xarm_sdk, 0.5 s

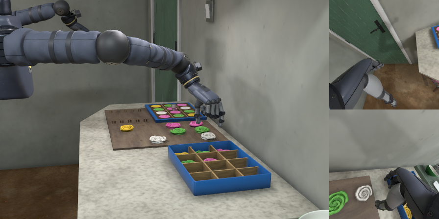R 687 -305 80, 2 2 -100, 64 -77 0, 44, tips 15 7 124, 15 87 125, 6 43 74, -10 40 66, -22 39 60. L 380 480 265, 0 0 -100, -88 -48 0, 96, tips 15 12 123, 21 -106 124, 4 -106 125, -13 -107 122, -28 -104 102. Base. Camera 148 -1454 436, 31 92 -24, 95 -32 0
right.set_servo_cartesian([687.5, -304.6, 79.6, 179.9, -1.8, 39.6])
right.set_gripper_position(386)
right.move_thumb(14.7, 6.7, 124.1)
right.move_index(14.8, 87.1, 125.3)
right.move_middle(6.2, 43.3, 73.9)
right.move_ring(-10.1, 40.4, 66.2)
right.move_little(-21.6, 39.5, 59.7)
left.set_servo_cartesian([380.5, 479.6, 265.0, 179.8, -0.1, -61.4])
left.set_gripper_position(850)
left.move_thumb(15.1, 12.0, 123.1)
left.move_index(21.1, -105.7, 124.2)
left.move_middle(4.0, -106.2, 125.3)
left.move_ring(-12.5, -106.9, 121.5)
left.move_little(-28.1, -104.4, 102.2)
base.move(0.0, 0.0, 0.0)

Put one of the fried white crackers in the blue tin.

right.set_servo_cartesian([703.4, -270.3, 65.9, 179.9, -0.1, 35.9])
right.move_thumb(14.7, 6.3, 124.1)
right.move_index(14.8, 87.3, 125.3)
right.move_middle(6.3, 43.5, 73.3)
right.move_little(-21.1, 39.5, 59.4)
left.set_servo_cartesian([380.2, 479.5, 265.3, 179.8, -0.1, -61.4])
